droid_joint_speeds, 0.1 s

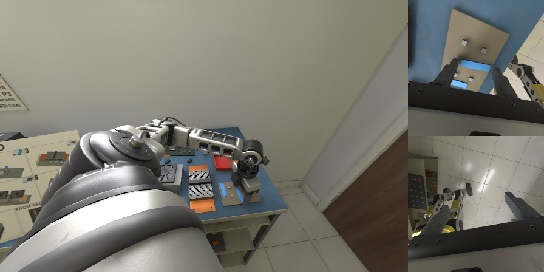R joints 50 88 -21 128 -72 114 -137, 280 -356 1143, 0 0 -100, 0 -100 0, 110. L joints 44 58 -63 114 -116 88 34, 370 251 878, -1 0 -100, -30 -95 0, 68. Torso joints 473. Base. Head 57 36. Camera 88 74 1362, 44 68 -58, 84 -54 0

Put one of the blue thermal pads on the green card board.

[0.00, 0.00, 0.00, 0.00, 0.00, 0.00, 0.00, 0.00, -0.02, -0.01, -0.01, -0.03, -0.02, -0.03, -0.02, 0.38, 0.000, 0.000, 0.000, 0.00, 0.00, 0.00]
